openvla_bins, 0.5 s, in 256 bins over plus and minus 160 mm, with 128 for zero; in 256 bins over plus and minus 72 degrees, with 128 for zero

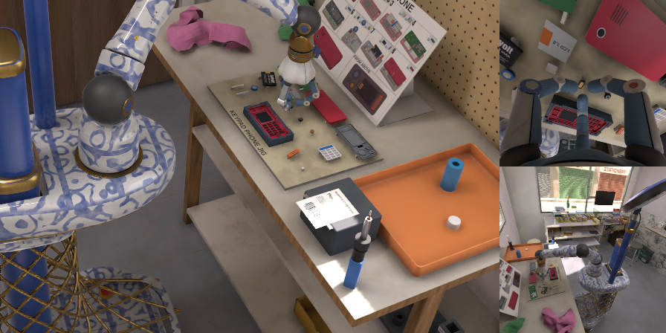R 107 -160 2131, -10 73 68, 44 64 -63, 17, tips 0 -17 133, 14 8 133, -14 8 133. Base. Camera 1351, 10 -73 -68

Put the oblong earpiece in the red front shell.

127 134 133 128 128 128 25 128 130 128 126 127 128 130 127 128 128 128 128
